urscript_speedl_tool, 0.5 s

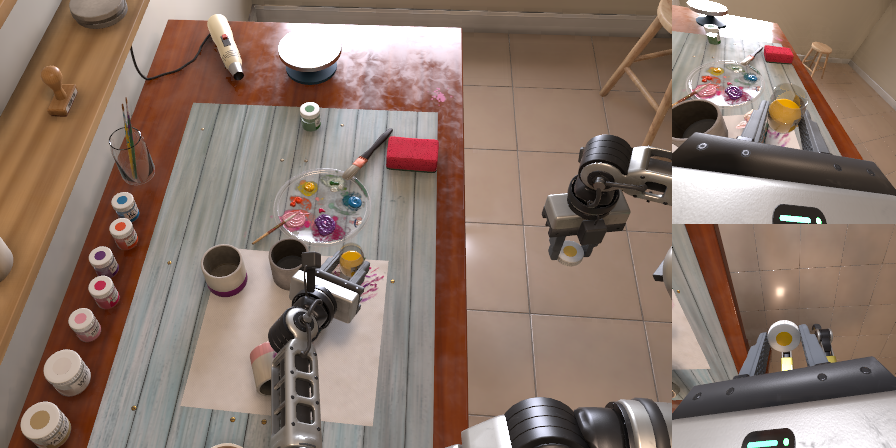R 339 940 634, 0 100 0, 100 0 8, 42. L -14 1020 668, 41 38 83, 90 -1 -45, 41. Camera 1138, -3 80 59, 100 4 0

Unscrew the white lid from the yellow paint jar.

speedl(in_tool([0.000, 0.000, 0.000, 0.00, 0.00, 0.00]), a=5) # right
rq_move(181) # right
speedl(in_tool([-0.026, -0.191, -0.067, 0.37, -0.01, -0.14]), a=5) # left
rq_move(182) # left
